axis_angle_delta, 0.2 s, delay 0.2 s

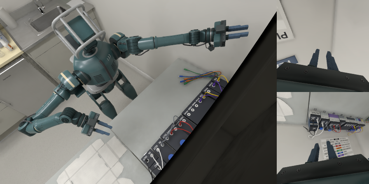R 455 -238 322, 70 41 -58, -50 87 1, 25. L 691 472 549, 86 48 19, -52 81 27, 25. Base. Camera 842 -210 1039, -50 27 -82, 69 70 -19

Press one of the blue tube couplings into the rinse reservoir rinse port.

right position: 0.0 0.0 0.0
left position: 0.7 2.9 -0.1; rotation: 0.87 -0.41 -0.28 23.7
